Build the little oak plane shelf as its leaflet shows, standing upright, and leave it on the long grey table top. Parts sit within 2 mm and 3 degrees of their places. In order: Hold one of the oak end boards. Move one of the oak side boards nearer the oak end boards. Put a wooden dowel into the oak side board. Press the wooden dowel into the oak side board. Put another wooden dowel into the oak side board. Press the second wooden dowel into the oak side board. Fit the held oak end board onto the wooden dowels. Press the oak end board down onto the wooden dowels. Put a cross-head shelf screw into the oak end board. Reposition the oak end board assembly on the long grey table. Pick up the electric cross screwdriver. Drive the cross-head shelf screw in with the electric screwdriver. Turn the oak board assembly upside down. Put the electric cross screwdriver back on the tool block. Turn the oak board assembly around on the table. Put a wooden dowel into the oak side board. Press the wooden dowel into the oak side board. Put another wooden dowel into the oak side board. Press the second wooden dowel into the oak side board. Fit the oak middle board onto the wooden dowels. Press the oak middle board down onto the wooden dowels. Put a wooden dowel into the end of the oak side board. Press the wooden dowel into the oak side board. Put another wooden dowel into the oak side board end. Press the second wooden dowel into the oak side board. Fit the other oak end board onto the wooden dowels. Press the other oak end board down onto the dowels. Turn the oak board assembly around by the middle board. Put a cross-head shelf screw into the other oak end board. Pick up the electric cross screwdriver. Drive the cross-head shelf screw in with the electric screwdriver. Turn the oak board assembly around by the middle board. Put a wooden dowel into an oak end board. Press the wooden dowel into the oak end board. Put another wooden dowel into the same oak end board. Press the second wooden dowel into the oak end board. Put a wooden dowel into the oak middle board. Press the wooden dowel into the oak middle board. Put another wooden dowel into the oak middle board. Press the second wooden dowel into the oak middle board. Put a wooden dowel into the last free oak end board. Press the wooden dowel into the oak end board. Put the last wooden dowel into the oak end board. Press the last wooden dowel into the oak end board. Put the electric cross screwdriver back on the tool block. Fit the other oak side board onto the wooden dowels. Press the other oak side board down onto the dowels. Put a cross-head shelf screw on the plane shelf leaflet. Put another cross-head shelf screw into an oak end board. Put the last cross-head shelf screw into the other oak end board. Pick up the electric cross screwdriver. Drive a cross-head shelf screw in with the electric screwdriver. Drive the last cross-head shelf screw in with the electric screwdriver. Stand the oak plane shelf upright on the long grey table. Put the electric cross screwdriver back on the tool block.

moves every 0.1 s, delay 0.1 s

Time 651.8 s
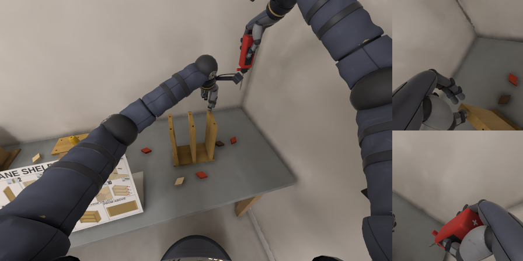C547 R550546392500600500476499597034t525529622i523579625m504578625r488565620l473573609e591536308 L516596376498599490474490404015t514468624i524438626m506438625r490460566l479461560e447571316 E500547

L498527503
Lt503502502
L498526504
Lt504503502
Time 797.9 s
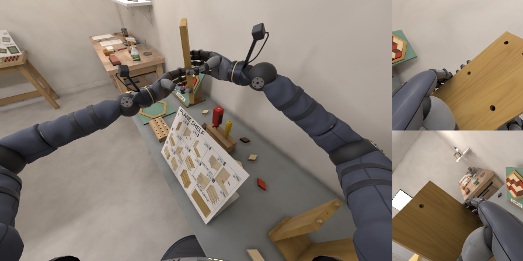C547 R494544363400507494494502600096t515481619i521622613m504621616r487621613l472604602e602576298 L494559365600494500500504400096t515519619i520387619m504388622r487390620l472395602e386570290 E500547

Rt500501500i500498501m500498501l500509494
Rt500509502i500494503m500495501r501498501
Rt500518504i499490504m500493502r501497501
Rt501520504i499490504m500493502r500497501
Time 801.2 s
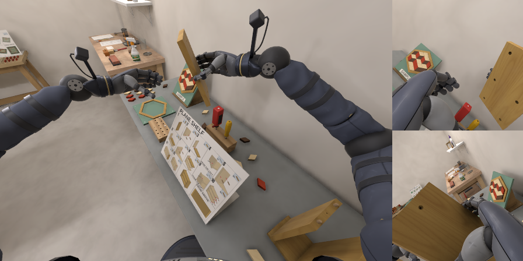C547 R500550363408539494494502600096t515488621i521619615m504619617r487619613l472612597e605567298 L463563362593538496493508401086t515508624i521407625m504405625r487405622l472406607e373564275 E500547

R511508499502500481500 L482502497503502519500t500495500
R512508499502500481500 L483501496503502519500t500498500i500501500
R512507499502499481500 L483502495502502519500t500490501i500506501m500503500
R511507499502499481500e498480503 L482502495502502519500t500498500i500501500m500501500
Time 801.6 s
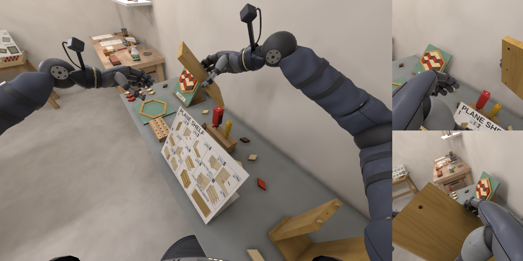C547 R506555362423563495494501600096t515488621i521619615m504619617r487619613l472612597e606560299 L454565361578562496488508401077t515500625i521408625m504407625r487407622l472406607e371558273 E500547

R510507499502500481500e498480503 L482503496502502519500i500498500
R510507499502500481500 L482503496502502519500m500499500
R510508499501499481500 L483503496502502519500e499490500
R510508500501499482500t500516503r501498501 L483502496502503519500e501489500
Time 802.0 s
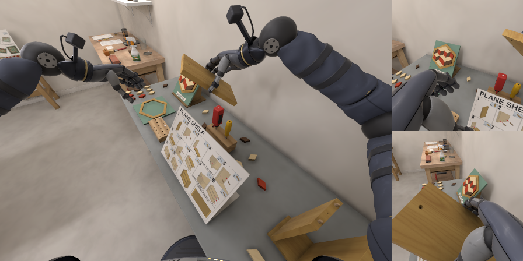C547 R511559362444583496493500600096t515488621i521619615m504619617r487619613l472612597e605551300 L445567359557582496483507402075t515498625i521408625m504408625r487407622l472406607e371554273 E500547

R511508500502500481500 L484503496502503519500e501490501
R510508499502500481500 L484504495502502519500
R509509499502499481500 L483503495503502519500
R510509499502499481500 L483504496502502519500
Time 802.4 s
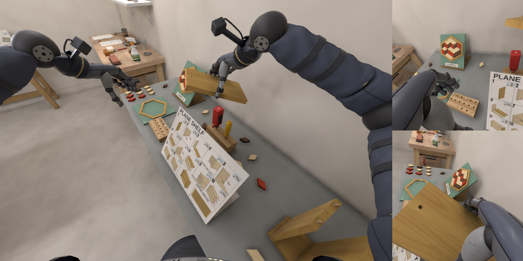C547 R517564362470595498493500600096t515488621i521618615m504619617r488619613l472612597e601546302 L437569357531595497477504403076t515499624i521408625m504408625r487407622l472406607e371550273 E500547

R510508499502500482500 L484504496502502518500
R508508499501500484500 L486503496502502516500
R507506499501500486500 L488503497502501514500
R504503499501500491500 L493502498501501509500
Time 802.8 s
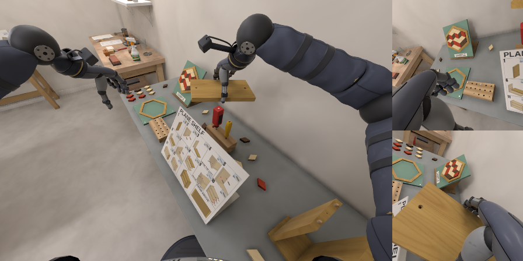C547 R522569362495600499492500600096t515488621i521618615m504619617r488619613l472612597e598542304 L429571356505600500474501403076t515499624i521408625m504408625r487407622l472406607e371548273 E500547

hold
L500499499
Rt499516504r500498501
hold
hold
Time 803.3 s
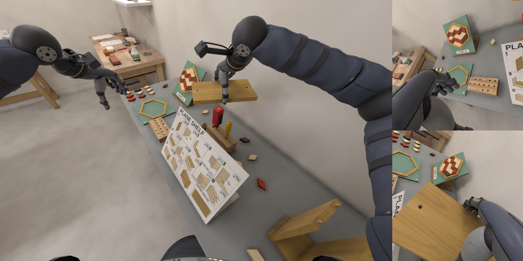C547 R523569362500600500492500600096t515488621i521618615m504618617r488619614l472612597e596540305 L427572355500600500473500404076t515499624i521408625m504408625r487407622l472406607e371548274 E500547

hold
L500500499
R500498500
hold
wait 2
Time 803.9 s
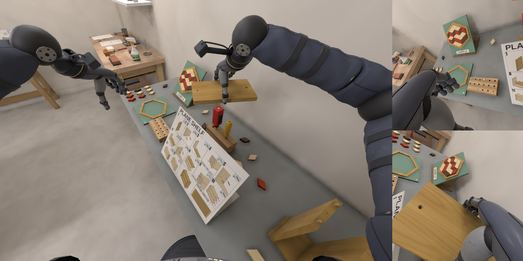C547 R523569362500600500492500600096t515488621i521618615m504618617r488619614l472612597e596540305 L427572355500600500473500404076t515499624i521408625m504408625r487407622l472406607e371548273 E500547

B500500499
B500500492
R500499499 B500500482
B500500472
L503499500 B500500463
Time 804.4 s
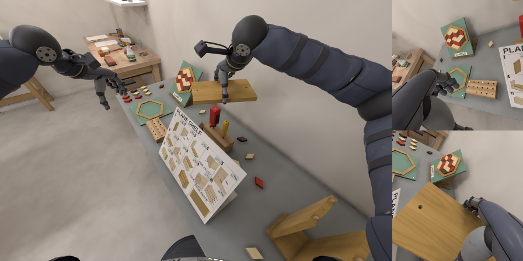C547 R523569362500600500492500600096t515488621i521618615m504618617r488619614l472612597e596540306 L428572355500600500473500404076t515499624i521408625m504408625r487407622l472406607e371548272 E500547

R503499499 B500500454
L502499500 B500500447
B500500440
B500500434
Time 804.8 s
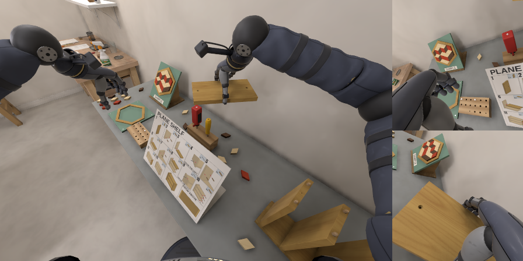C547 R523569362500600500492500600096t515488622i521618615m504618617r488619614l472612597e595540307 L428572355500600500473500404076t515499624i521408625m504408625r487407622l472406607e370548271 E500547

B500500429
B500500425
L502500499 B500500422
R501498499 B500500421
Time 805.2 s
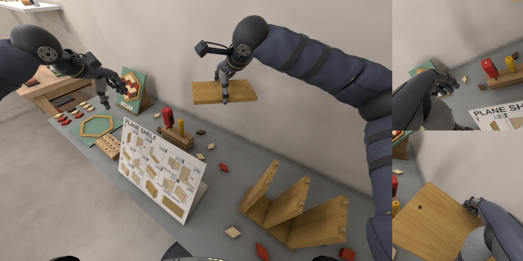C547 R523569362500600500492500600096t515488622i521618615m504618617r488619614l472612597e594540307 L428572355500600500473500404076t515499624i521408625m504408625r487407622l472406607e370547270 E500547

R501498499 B500500421
Rt500517503i500493503r499498501 L500499499 B500500422
B500500424
L499499499 B500500427
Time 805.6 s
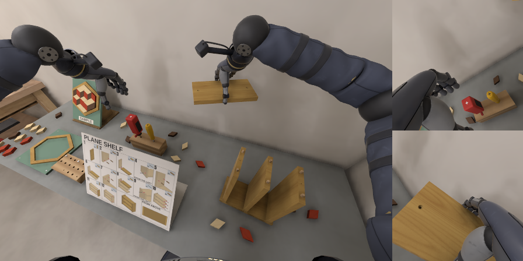C547 R523569362500600500492500600096t515488621i521618615m504618617r487619614l472612597e594540307 L428572355500600500473500404076t515499624i521408625m504408625r487407622l472406607e370547270 E500547

B500500432
B500500438
B500500445
B500500452
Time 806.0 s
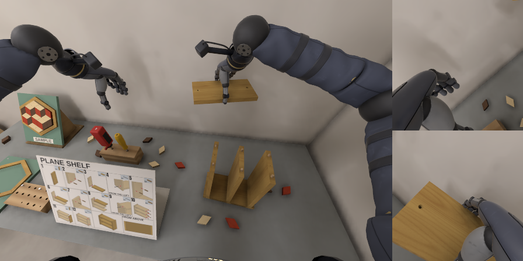C547 R523569362500600500492500600096t515488621i521619615m504618617r487619614l472612597e595540306 L428572356500600500473500404076t515499624i521408625m504408625r487407622l472406607e370547271 E500547

B500500460
R498499499 L498500499 B500500469
B500500479
B500500488
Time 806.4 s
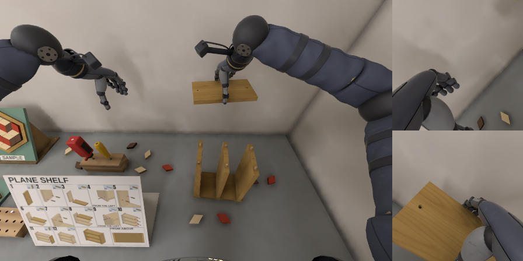C547 R523569362500600500492500600096t515488621i521619615m504618617r487619614l472612597e595540305 L428572355500600500473500404076t515499624i521408625m504408625r487407622l472406607e370548273 E500547

R498498500 L498500498 B497500494
R498498500 B487500490
Rt498516503 B473500478
R502496494 L502497495 B459501466
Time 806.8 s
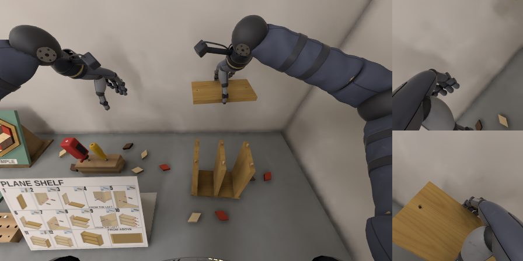C548 R523570362500600499492501600096t515488621i521619615m504618617r487619614l472612597e596540305 L428573355500600500473500404076t515499624i521408625m504408625r487407622l472406607e371547272 E500547

R504495491 B449502457
L504495492 B444502453
B445502455
B450502459
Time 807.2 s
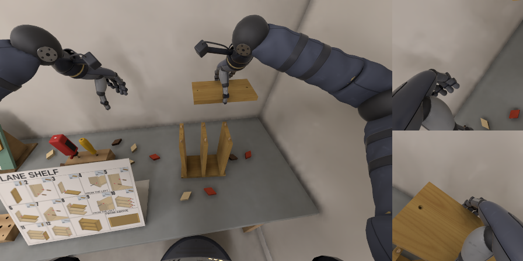C547 R523569362500600500492500600096t514488621i521618615m504618617r487619614l472612597e594540310 L428571356500600500473500404076t515499624i521408625m504408625r487407622l472406607e369548276 E500547

B459501466
B471501478
B486500489
R499500503 L499501502
